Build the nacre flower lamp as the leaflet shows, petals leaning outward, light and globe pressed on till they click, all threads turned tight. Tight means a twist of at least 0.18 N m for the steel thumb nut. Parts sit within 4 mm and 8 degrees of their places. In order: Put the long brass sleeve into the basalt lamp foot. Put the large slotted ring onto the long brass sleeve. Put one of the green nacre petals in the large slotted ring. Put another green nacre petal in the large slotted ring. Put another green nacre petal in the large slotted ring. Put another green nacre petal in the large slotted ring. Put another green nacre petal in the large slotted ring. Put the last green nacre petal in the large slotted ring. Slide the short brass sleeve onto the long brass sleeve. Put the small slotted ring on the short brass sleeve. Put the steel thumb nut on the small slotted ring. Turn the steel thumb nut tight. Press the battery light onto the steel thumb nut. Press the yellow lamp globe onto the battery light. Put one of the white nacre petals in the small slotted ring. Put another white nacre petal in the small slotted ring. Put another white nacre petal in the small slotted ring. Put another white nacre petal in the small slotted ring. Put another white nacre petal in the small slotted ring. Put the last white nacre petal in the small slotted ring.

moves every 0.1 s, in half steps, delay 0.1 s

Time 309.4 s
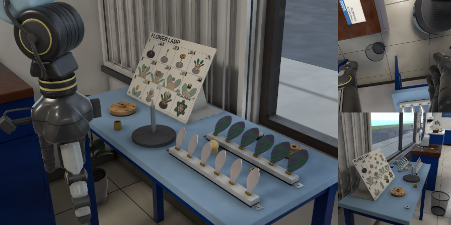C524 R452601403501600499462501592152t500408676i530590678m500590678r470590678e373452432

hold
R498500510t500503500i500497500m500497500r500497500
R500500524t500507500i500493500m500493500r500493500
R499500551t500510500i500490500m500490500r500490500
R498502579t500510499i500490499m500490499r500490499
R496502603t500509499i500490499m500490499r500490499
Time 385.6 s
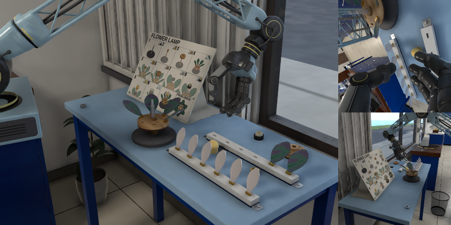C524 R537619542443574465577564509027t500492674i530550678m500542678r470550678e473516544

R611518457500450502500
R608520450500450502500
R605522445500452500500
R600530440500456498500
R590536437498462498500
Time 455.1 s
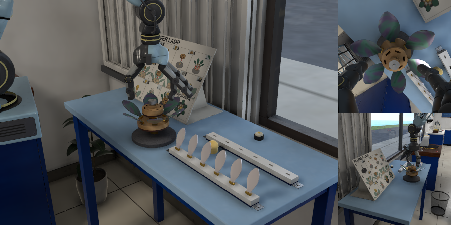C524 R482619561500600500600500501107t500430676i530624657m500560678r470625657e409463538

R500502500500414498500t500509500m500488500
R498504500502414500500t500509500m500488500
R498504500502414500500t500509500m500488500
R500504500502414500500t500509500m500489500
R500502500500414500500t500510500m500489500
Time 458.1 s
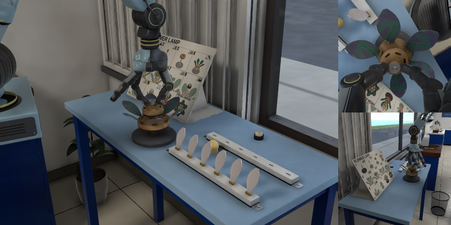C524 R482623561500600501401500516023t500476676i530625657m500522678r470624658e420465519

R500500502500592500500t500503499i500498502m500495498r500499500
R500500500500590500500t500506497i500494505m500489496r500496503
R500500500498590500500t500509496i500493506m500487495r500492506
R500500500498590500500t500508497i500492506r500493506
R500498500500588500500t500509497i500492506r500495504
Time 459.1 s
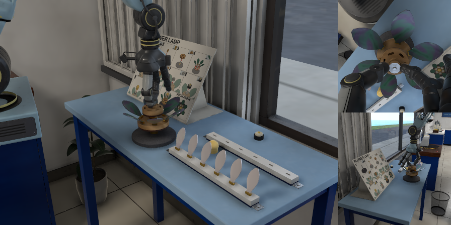C524 R482623561500600501531499595020t500477675i530607670m500521677r470608670e415464531

R500498502498588500500i500493504r500495503
R500498500500588500500m500488496r500495503
R502498500500588500500r500495503
R502498500500588500500
R500498500500590500500i500498501r500498501
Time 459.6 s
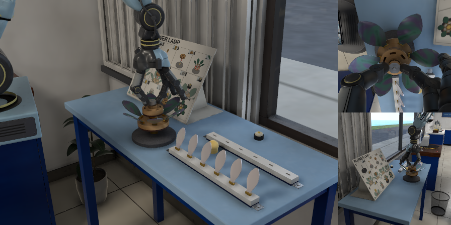C524 R482623561500600500592500539020t500477676i530599675m500520677r470602674e413464536

R500498500500592500500
R500498500498592500500
R500498500498592500500
R502498500500592500500
R502498500500592500500e489504530
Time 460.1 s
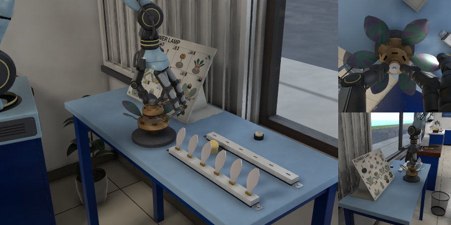C524 R482623561500600500588500453020t500477676i530598676m500521677r470600674e410465543

R500498500500592500500
R500498500498592500500
R502498498498592500500
R502498500500592500500
R500498500500592500500
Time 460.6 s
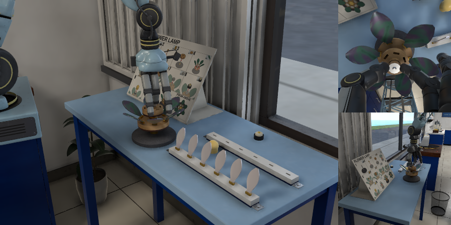C524 R482623561500600500520500402020t500477676i530597676m500521678r470600674e407466551

R500498498500592500500
R500498500498594500500
R500498500498596500500
R500498500500596500500
R500498500500596500500
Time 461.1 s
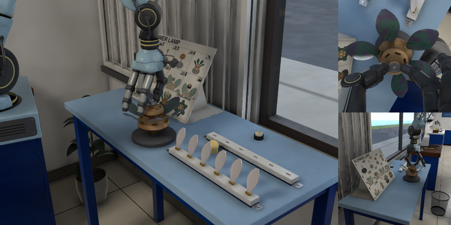C524 R482623561500600500435500424020t500477676i530597676m500521678r470600674e404468560

R500498498500594500500
R500498500498582500500
R500498500498564500500e485522552
R500498500500536500500
hold
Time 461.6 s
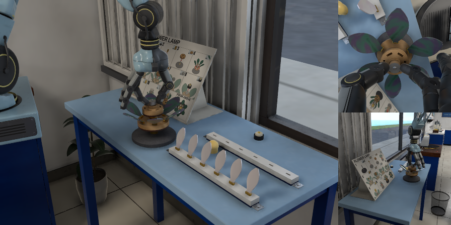C524 R482623561500600500401500489020t500477676i530597676m500521678r470600674e400472572

hold
hold
Rt500506498m500491497r500499500
R500498500500494500500t500502499m500497499r500499500
R500498500500470500500t500499500m500501500r500501500
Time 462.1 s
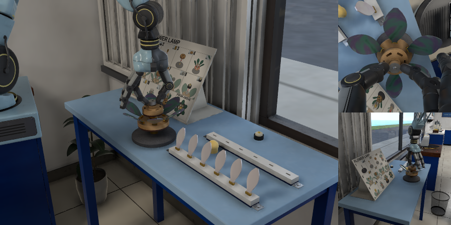C524 R482623561500600500401500490021t500477676i530597676m500521678r470599675e400473573

R500498498500444500500r500501500
R500498498500422500500t500499500m500501500
R500500498500410500500t500499500m500501500
R500500500500404500500t500496500m500503500
R498500500502404500500t500496500m500504500
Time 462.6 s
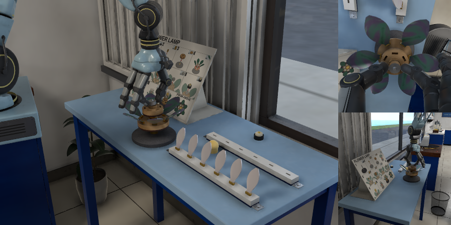C524 R482623561500600500427500431025t500475676i530597676m500524678r470600674e402470565

R500500500502404500500t500496500i500503498m500503500r500503498
R500500498500406500500t500498500i500515491r500512492
R500498500500408500500i500520487r500514491
R500500500502408500500r500515490
R500500500502408500500i500513490r500513490
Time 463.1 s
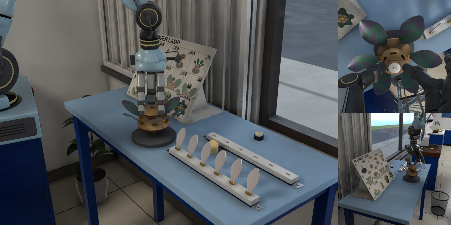C524 R482623561500600500510500401032t500471676i530613666m500527678r470612667e406467554

R500500500502410500500i500509493r500509492
R500500500500410500500
R500500500500408500500i500503497r500503497
R500498500502408500500r500503497
R500498500502408500500i500501499r500503497
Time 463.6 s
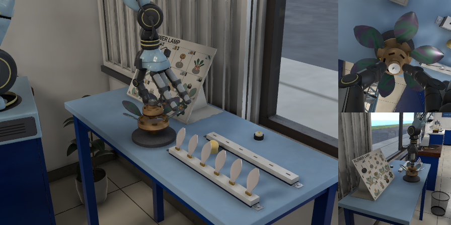C524 R482623561500600500584500445032t500471676i530623658m500527678r470618663e409465546

R500500500502408500500r500503497
R500500500500408500500
R500500500500408500500r500505496
R500500500500408500500r500506495
R500500500502408500500r500505496
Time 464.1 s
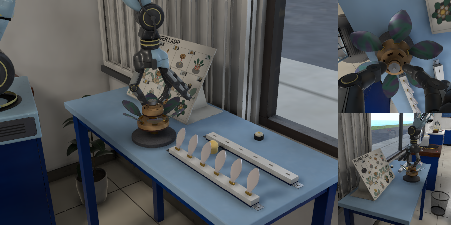C524 R482623561501600500595500531032t500471676i530625657m500527678r470617664e412464539

R498500500502410500500r500505496
R500500500500412500500r500505496
R500500500500412500500r500505496e506502487
R500500500500412500500
R498500500500412500500
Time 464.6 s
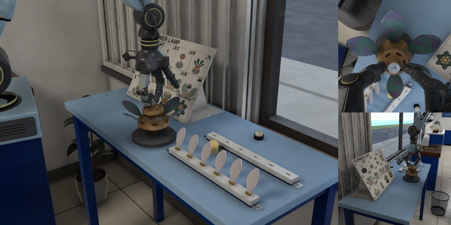C524 R482623561500600500538500593032t500471676i530625657m500527678r470624658e414464533

R500500500500412500500r500502498
R500500500502412502500
R500500500502412502500
R500500498500410500500
R500500500500408498500
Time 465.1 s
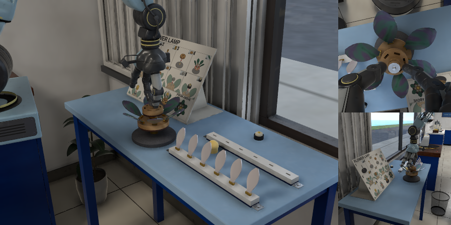C524 R482623561500600500455500589032t500471676i530625657m500527678r470623659e417464528

R498500500502408500500
R500500498502408500500
R500500498500408500500
R500500500500410500500
R500500500500414500500
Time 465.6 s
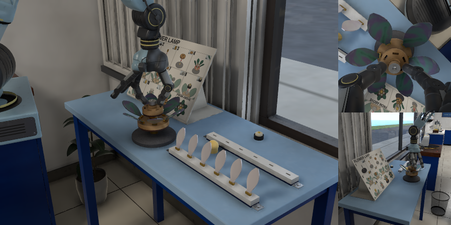C524 R482623561500600500402500521032t500471676i530625657m500527678r470623659e419465521

R500500498502422500500
R500500500502440500500
R500500500500472500500
R500500500500494500500
hold
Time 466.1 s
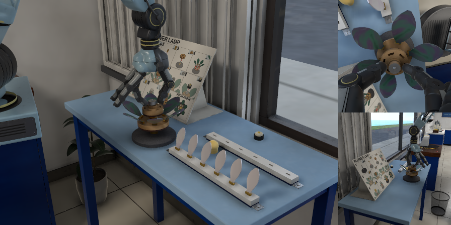C524 R482623561500600500405500469032t500471676i530625657m500527678r470623659e422466516

hold
Rt500503500m500497500r500502498
R498498502500506500500t500505500m500495500
R498498502500530500500t500505500m500495500
R500500500498554500500t500505500m500495500
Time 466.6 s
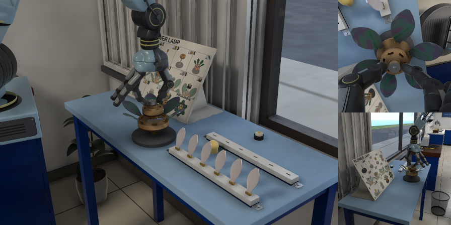C524 R482623561500600500404500474026t500474676i530625657m500524678r470622659e421466516

R500500500498574500500t500501500m500495500
R500500500500588500500m500499500
R500500500500592500500t500504499i500499501m500495498r500502498
R500500500500592500500t500508497i500494505m500491496r500498501
R500500500498592500500t500510497i500493506m500487495r500494505
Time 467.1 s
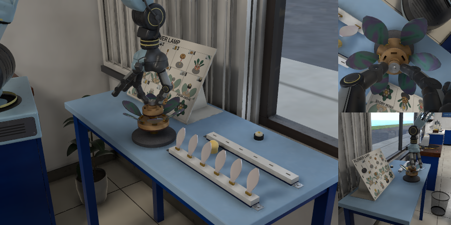C524 R482623561500600500413500548022t500475676i530624657m500521678r470622660e419465521

R500500500498592500500i500492506r500492506e488498532
R500500500500592500500i500492506r500494505
R500500500500592500500t500509497i500492506r500496503
R500500500500590500500i500492505r500498501
R500500500498588500500i500492505
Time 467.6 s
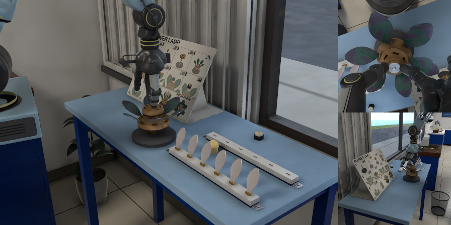C524 R482623561500600500483500598021t500476676i530612667m500520678r470610669e416464529

R500498500498588500500i500492505r500499501
R500500500500588500500i500492505r500496502
R500500500500590500500i500492505
R500500500500592500500i500492504
R500500500500592500500i500495502r500495502
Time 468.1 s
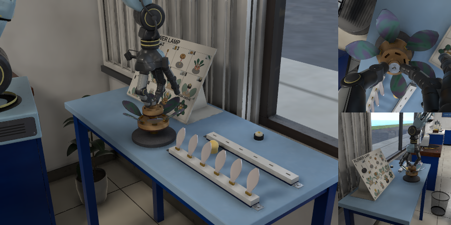C524 R482623561500600500563500577020t500476676i530600674m500520678r470604672e414464534

R500500500500592500500r500495503
R500500500498592500500i500498501r500494503
R500500500498592500500
R500500500500592500500
R500500500500592500500r500497501
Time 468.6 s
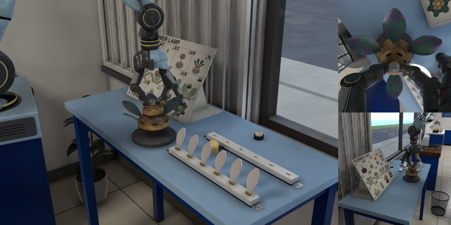C524 R482623561500600500600500499020t500476676i530595676m500520678r470598675e411465540

R500500500500592500500
R500500500500592500500
R500500500500592500500
R500500500498592500500e486506534
R500500500498592500500
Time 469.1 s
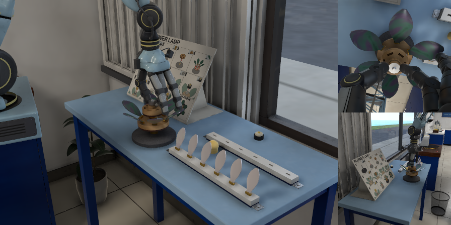C524 R482623561500600500562500422020t500476676i530595677m500520678r470595676e409465547

R500500500500592500500
R500500500500592500500
R500500500500594500500
R500500500498596500500
R500500500498596500500
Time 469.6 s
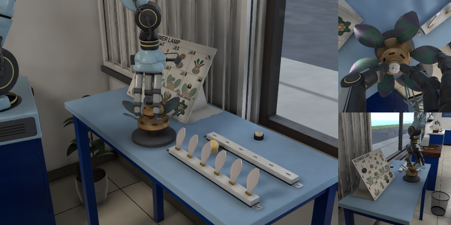C524 R482623561500600500478501403020t500476676i530595677m500520678r470595676e406467555

R500500500500596500500
R500500500500596500500
R500500500500596500500
R500500500500590500500e485520552
R500500498500578502500
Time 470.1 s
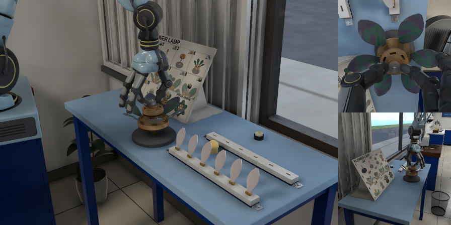C524 R482623561501600501409501459020t500476676i530595677m500520678r470595676e402470566

R502500500498552502500
R500500500498522500500
R500500498
R500500498500500500500
hold
Rt500504499m500493498
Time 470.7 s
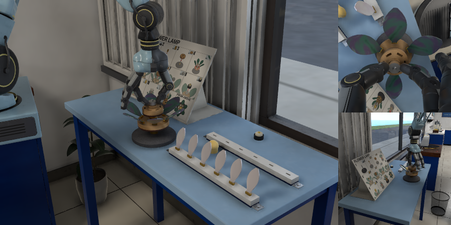C524 R482623561500600500400500491020t500477676i530595677m500520678r470595676e400474574

Rt500500501m500499500
R500500500500484500500t500499500m500501500
R500500500500456500500
R500500498500432500500t500499499m500501499
R500500498502416500500t500499500m500501500
R500500500502406500500t500495500m500504500
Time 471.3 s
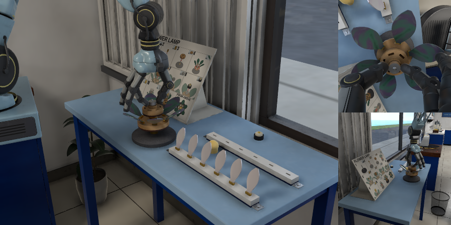C524 R482623561500600500408500461024t500475676i530595677m500522678r470595676e401472570

R500498500500404500500m500504500
R498498500500404500500i500504498r500504498
R500498500502404500500t500499500i500516491r500516491
R500500500502404500500i500519489r500520489
R500500500502404500500i500519488r500519488
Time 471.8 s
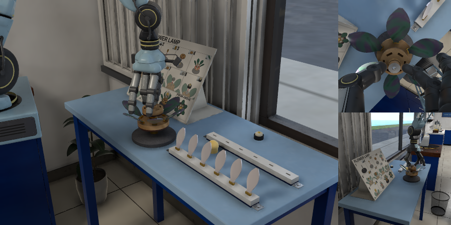C524 R482623561500600500475500403033t500471676i530600674m500527678r470600674e405468558

R500500500502406500500i500514490r500514490
R500498500502408500500i500511492r500506495
R500498500500410500500i500507494r500508493
R500500500500410500500r500505496
R500500500502408500500r500504496
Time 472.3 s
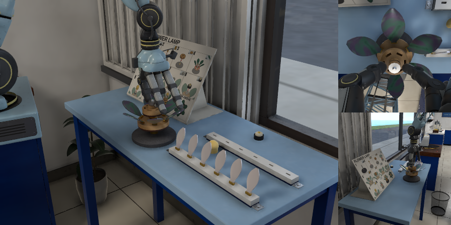C524 R482623561500600500561500420033t500471676i530623659m500527678r470621661e408466549

R500500500502408500500i500501499
R500500500502408500500
R500500502500408500500
R500500500500408500500
R500500500502408500500
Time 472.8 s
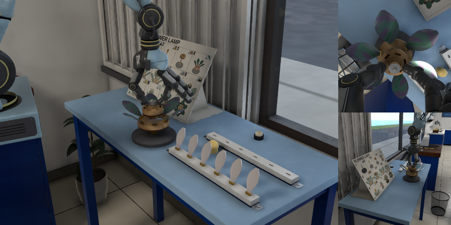C524 R482623561500600500600500497033t500471676i530624657m500527678r470624657e411465541

R500500500502410500500
R500500500500410500500
R500498500500408500500
R500498500500408500500
R500500500502408500500
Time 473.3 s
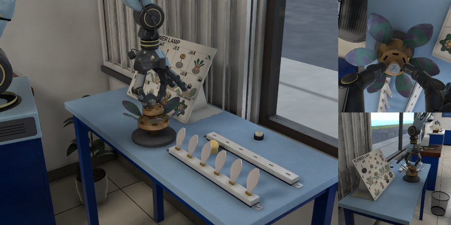C524 R482623561501600500565500576033t500471676i530624657m500527678r470625657e414464535

R498500500502408502500
R500500500500408500500
R500500500500408500500
R498500500500408500500
R500500498502410500500
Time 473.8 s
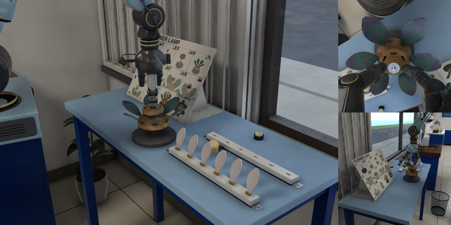C524 R482623561500600500481500598033t500471676i530624657m500527678r470625657e416464529

R500500498502410500500
R500500500500408500500
R500500500500408500500e507502485
R500500500500408500500
R500500500500408500500
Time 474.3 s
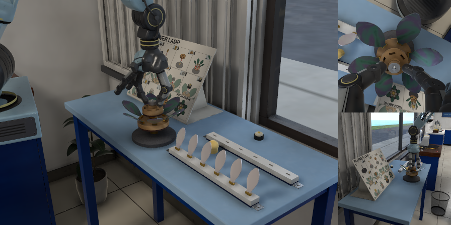C524 R482623561500600500412500548033t500471676i530624657m500527678r470625657e419465523

R500500500500412500500
R500500500502422500500
R500500500502438500500
R500500500500468500500
R500500500500492500500
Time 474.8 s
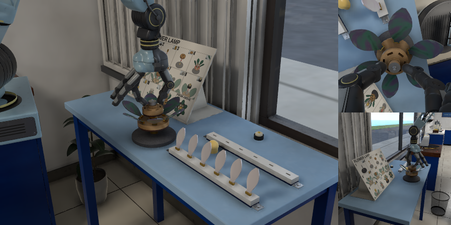C524 R482623561500600500404500473033t500471676i530624657m500527678r470625657e421466516

hold
hold
Rt500503500m500498500
R500500500500506500500t500505500m500496500
R500500498500530500500t500505500m500496500
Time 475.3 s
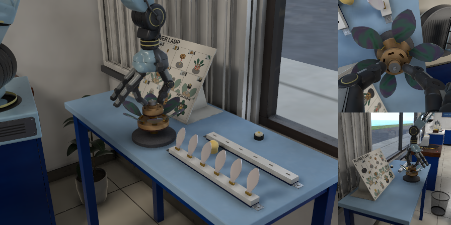C524 R482623561500600500405500469032t500471676i530624657m500527678r470625657e422466516

R500500500500556500500t500505500m500496500
R498500502500574500500t500505500m500496500
R498500500498586500500t500501500m500496500
R500500500498590500500t500503499m500497499r500500501
R500500500500590500500t500506497i500496504m500493497r500495504
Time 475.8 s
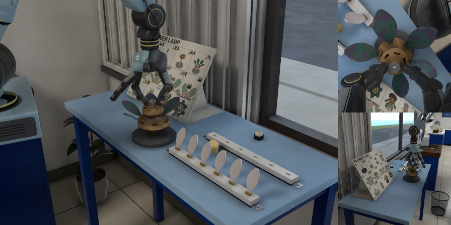C524 R482623561500600500403500524023t500475677i530624657m500522678r470625657e420465521

R500500500500590500500t500510496i500493506m500489495r500493506
R498500500500590500500i500493506m500488496r500490509
R498498500500590500500i500492506r500493505
R498498500500588502500i500492506r500495504
R500498500498588502500i500492506r500494504
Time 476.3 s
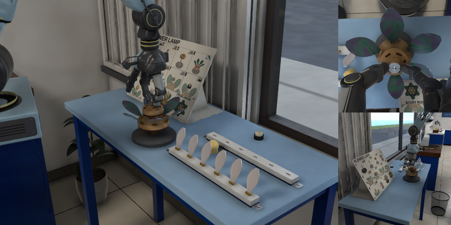C524 R482623561501600501456500590021t500476676i530617663m500521677r470613667e417464527

R500498500498590500500i500492505r500493504
R498498502500590500500i500492505r500495503
R498498500500590500500i500492505r500495503
R500498500498590500500i500492504r500495503
R500498500498590500500
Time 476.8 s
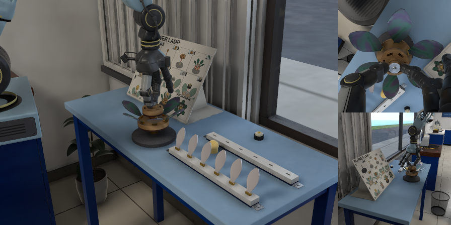C524 R482623561500600500539500592021t500477676i530605672m500521678r470605672e415464532

R500498500500590500500
R500498500500590500500i500496502
R500498500500590500500
R500498500498590500500
R500498500498590500500e489502530
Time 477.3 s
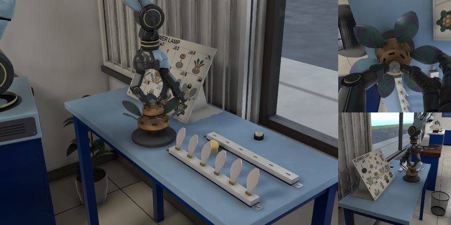C524 R482623561500600500596500529021t500476676i530597676m500521678r470601674e412465538

R500498500500590500500
R500498500500588500500
R500498500500588500500
R500498500500590500500
R500498500500594500500
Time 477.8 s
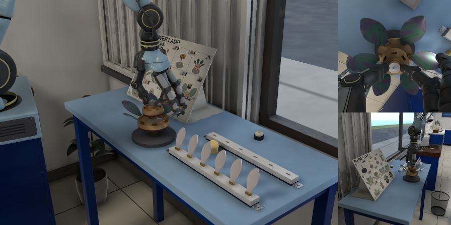C524 R482623561500600500584500446021t500477676i530596676m500521678r470601674e410465545

R500498500498594500500
R500498500498594500500
R500498500500594500500
R500498498500592500500
R500498498500592500500
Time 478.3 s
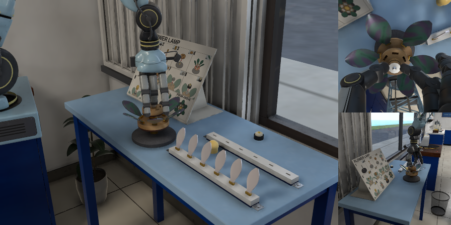C524 R482623561500600500510500400021t500477676i530596676m500521678r470601674e407466553

R500498500500594500500e484512542
R500498498498596500500
R500498500498598500500
R500498500500598500500
R500498498500598500500
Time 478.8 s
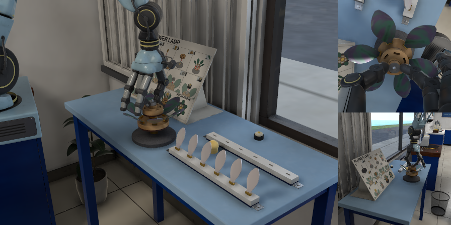C524 R482623561500600500427500432021t500476676i530596676m500521678r470601674e403470564

R500498498500588500500
R500498498498574500500e481528560
R500498498498548500500e482528558
R500498500500518500500
hold
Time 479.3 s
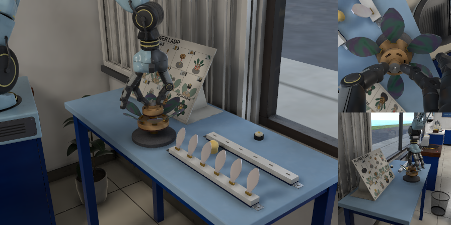C524 R482623561500600500400500499021t500477676i530596676m500521678r470601674e398476578

R500498498500500500500t500507498i500499500m500491497r500499500
hold
Rr500499500
R500498500t500503499m500496499e497504508
R500498502500498500500t500500499i500501500m500500499r500501500e493508515
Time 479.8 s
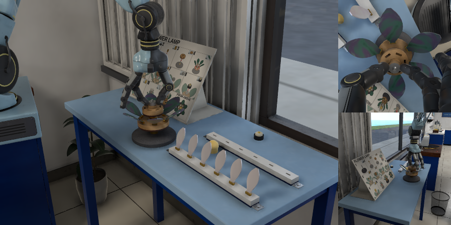C524 R482623561500600500400500501021t500477676i530594676m500521678r470599674e398476579

R500498500500478500500t500499500m500501500e494508511
R498500500500450500500
R498500500500426500500t500499500m500501500e515474452
R500500498500412500500t500498500m500502500
R500500498502404500500t500496500m500504500
